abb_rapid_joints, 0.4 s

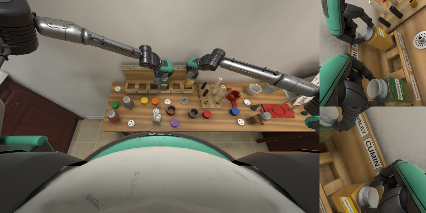R joints 57 53 -78 101 38 -50 26, 522 -193 948, 12 -22 -97, 86 51 -1, 20, tips 15 23 124, 17 71 126, 6 45 63, -10 43 56, -22 42 51. L joints 97 19 -127 91 62 -21 21, 499 -28 955, 26 11 -96, -34 94 1, 19, tips 16 -24 124, 16 -71 125, 6 -44 64, -10 -43 57, -22 -42 52. Torso joints 397. Base. Head 0 63. Camera 70 -1 1434, 44 0 -90, 0 -100 0
T_ROB_R: MoveAbsJ [56.7,52.9,-77.8,101.4,37.8,-50.0,26.4], vmax, fine, tool0;
T_ROB_R: g_MoveTo 20.2;
T_ROB_R: Set_thumb [14.8,22.5,124.5];
T_ROB_R: Set_index [16.6,70.7,125.7];
T_ROB_R: Set_middle [6.4,44.7,62.6];
T_ROB_R: Set_ring [-10.1,42.5,56.3];
T_ROB_R: Set_little [-21.6,41.6,51.1];
T_ROB_L: MoveAbsJ [96.8,19.3,-127.0,91.3,61.8,-20.7,20.8], vmax, fine, tool0;
T_ROB_L: g_MoveTo 18.5;
T_ROB_L: Set_thumb [15.6,-24.1,124.0];
T_ROB_L: Set_index [15.9,-70.9,125.5];
T_ROB_L: Set_middle [6.4,-44.4,63.7];
T_ROB_L: Set_ring [-9.8,-43.1,56.6];
T_ROB_L: Set_little [-22.1,-41.6,51.9];
Set_torso [396.5];
Set_base [0.0,0.0,0.0];
Set_head [-0.1,63.0];

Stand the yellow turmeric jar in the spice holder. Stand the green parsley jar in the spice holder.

T_ROB_R: MoveAbsJ [56.6,52.7,-77.8,101.4,37.2,-50.1,26.7], vmax, fine, tool0;
T_ROB_R: g_MoveTo 5.1;
T_ROB_R: Set_thumb [18.9,48.6,117.3];
T_ROB_R: Set_index [19.2,44.7,116.6];
T_ROB_R: Set_middle [6.4,44.8,62.5];
T_ROB_R: Set_ring [-10.6,42.1,56.7];
T_ROB_R: Set_little [-21.2,41.6,51.2];
T_ROB_L: MoveAbsJ [93.7,15.9,-125.1,83.9,68.2,-20.2,13.9], vmax, fine, tool0;
T_ROB_L: g_MoveTo 4.0;
T_ROB_L: Set_thumb [17.5,-48.5,116.2];
T_ROB_L: Set_index [18.8,-45.7,117.4];
T_ROB_L: Set_middle [6.4,-44.4,63.6];
T_ROB_L: Set_ring [-9.9,-43.2,56.3];
T_ROB_L: Set_little [-21.8,-41.7,52.0];
Set_base [-0.2,0.0,0.0];
